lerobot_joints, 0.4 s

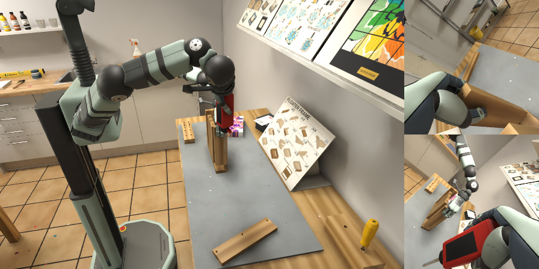R joints 147 37 27 52 59 -88 -129, 508 -352 473, 3 14 -99, 35 93 14, 25, tips -17 18 97, 18 51 103, 6 61 105, -12 61 102. L joints 110 -5 44 54 4 -52 -81, 557 -105 231, 0 -2 -100, 13 99 -2, 13, tips 13 -24 104, 18 -51 105, 3 -50 105, -10 -49 102. Torso joints 834. Base. Camera 352 -1031 816, 12 84 -53, 98 -18 -7
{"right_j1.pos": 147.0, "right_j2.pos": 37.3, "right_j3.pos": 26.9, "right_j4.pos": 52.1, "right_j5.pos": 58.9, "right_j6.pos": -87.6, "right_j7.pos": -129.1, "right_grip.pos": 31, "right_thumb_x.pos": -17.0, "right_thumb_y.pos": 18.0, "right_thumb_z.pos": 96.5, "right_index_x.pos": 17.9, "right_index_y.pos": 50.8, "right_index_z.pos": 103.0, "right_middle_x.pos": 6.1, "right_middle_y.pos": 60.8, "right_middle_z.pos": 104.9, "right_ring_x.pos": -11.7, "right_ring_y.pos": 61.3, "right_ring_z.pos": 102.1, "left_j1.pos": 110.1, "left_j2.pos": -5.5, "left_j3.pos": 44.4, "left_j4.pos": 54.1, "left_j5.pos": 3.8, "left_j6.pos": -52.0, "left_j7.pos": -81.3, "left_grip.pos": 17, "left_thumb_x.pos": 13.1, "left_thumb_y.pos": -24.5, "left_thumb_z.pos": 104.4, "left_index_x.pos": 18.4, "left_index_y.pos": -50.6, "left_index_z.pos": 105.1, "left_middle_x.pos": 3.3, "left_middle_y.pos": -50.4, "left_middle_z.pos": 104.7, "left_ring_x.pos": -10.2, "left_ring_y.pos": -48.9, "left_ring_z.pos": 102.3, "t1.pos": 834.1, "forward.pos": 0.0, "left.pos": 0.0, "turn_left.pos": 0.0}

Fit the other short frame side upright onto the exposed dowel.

{"right_j1.pos": 147.1, "right_j2.pos": 37.3, "right_j3.pos": 26.9, "right_j4.pos": 52.1, "right_j5.pos": 59.0, "right_j6.pos": -87.5, "right_j7.pos": -129.2, "right_grip.pos": 13, "right_thumb_x.pos": 7.2, "right_thumb_y.pos": 63.9, "right_thumb_z.pos": 79.3, "right_index_x.pos": 17.1, "right_index_y.pos": 30.8, "right_index_z.pos": 93.0, "right_middle_x.pos": 4.3, "right_middle_y.pos": 44.9, "right_middle_z.pos": 99.1, "right_ring_x.pos": -9.3, "right_ring_y.pos": 51.8, "right_ring_z.pos": 99.4, "left_j1.pos": 111.9, "left_j2.pos": -1.7, "left_j3.pos": 43.8, "left_j4.pos": 59.0, "left_j5.pos": 3.8, "left_j6.pos": -49.7, "left_j7.pos": -80.9, "left_grip.pos": 0, "left_thumb_x.pos": 13.9, "left_thumb_y.pos": -39.7, "left_thumb_z.pos": 99.3, "left_index_x.pos": 17.7, "left_index_y.pos": -42.4, "left_index_z.pos": 102.1, "left_middle_x.pos": 3.6, "left_middle_y.pos": -48.5, "left_middle_z.pos": 104.0, "left_ring_x.pos": -10.6, "left_ring_y.pos": -46.2, "left_ring_z.pos": 101.9, "t1.pos": 834.3, "forward.pos": 0.0, "left.pos": 0.0, "turn_left.pos": -2.2}
